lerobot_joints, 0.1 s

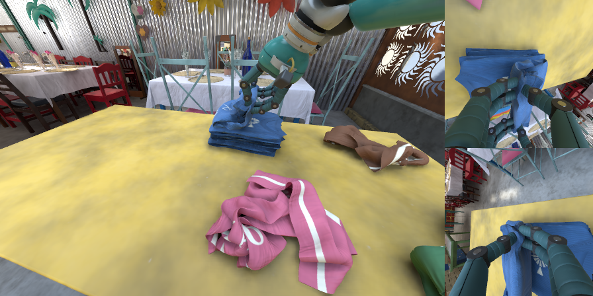R joints 78 43 -66 60 -79 44 -52, 691 -107 942, 45 54 -71, -9 -76 -64, 1, tips 0 -10 144, 12 8 146, -12 10 144. L joints 106 0 -95 46 -101 84 145, 562 -77 935, 39 33 -86, 16 89 42, 2, tips 0 11 144, 12 -7 146, -12 -9 145. Torso joints 484. Base. Head 0 35. Camera 196 0 1058, 82 0 -57, 0 -100 0
{"right_j1.pos": 78.0, "right_j2.pos": 43.1, "right_j3.pos": -65.9, "right_j4.pos": 60.0, "right_j5.pos": -79.1, "right_j6.pos": 43.6, "right_j7.pos": -52.2, "right_grip.pos": 1, "right_thumb_x.pos": 0.0, "right_thumb_y.pos": -9.6, "right_thumb_z.pos": 143.9, "right_index_x.pos": 11.5, "right_index_y.pos": 7.8, "right_index_z.pos": 145.6, "right_middle_x.pos": -11.5, "right_middle_y.pos": 9.7, "right_middle_z.pos": 144.4, "left_j1.pos": 106.0, "left_j2.pos": -0.1, "left_j3.pos": -95.0, "left_j4.pos": 45.7, "left_j5.pos": -101.5, "left_j6.pos": 84.4, "left_j7.pos": 144.8, "left_grip.pos": 2, "left_thumb_x.pos": 0.0, "left_thumb_y.pos": 11.1, "left_thumb_z.pos": 143.5, "left_index_x.pos": 11.5, "left_index_y.pos": -7.2, "left_index_z.pos": 146.0, "left_middle_x.pos": -11.5, "left_middle_y.pos": -9.4, "left_middle_z.pos": 144.6, "t1.pos": 484.4, "forward.pos": 0.0, "left.pos": 0.0, "turn_left.pos": 0.0, "pan.pos": 0.0, "tilt.pos": 34.9}

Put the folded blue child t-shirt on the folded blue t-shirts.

{"right_j1.pos": 75.9, "right_j2.pos": 43.4, "right_j3.pos": -64.7, "right_j4.pos": 59.3, "right_j5.pos": -77.7, "right_j6.pos": 43.4, "right_j7.pos": -55.8, "right_grip.pos": 0, "right_thumb_x.pos": 0.0, "right_thumb_y.pos": 11.4, "right_thumb_z.pos": 131.7, "right_index_x.pos": 11.5, "right_index_y.pos": -10.3, "right_index_z.pos": 136.7, "right_middle_x.pos": -11.5, "right_middle_y.pos": -4.2, "right_middle_z.pos": 138.2, "left_j1.pos": 105.0, "left_j2.pos": -2.6, "left_j3.pos": -95.3, "left_j4.pos": 42.9, "left_j5.pos": -101.9, "left_j6.pos": 83.2, "left_j7.pos": 144.4, "left_grip.pos": 0, "left_thumb_x.pos": 0.0, "left_thumb_y.pos": -9.7, "left_thumb_z.pos": 132.5, "left_index_x.pos": 11.5, "left_index_y.pos": 10.1, "left_index_z.pos": 137.1, "left_middle_x.pos": -11.5, "left_middle_y.pos": 3.9, "left_middle_z.pos": 138.6, "t1.pos": 484.4, "forward.pos": 0.0, "left.pos": 0.0, "turn_left.pos": 0.0, "pan.pos": 0.0, "tilt.pos": 34.9}
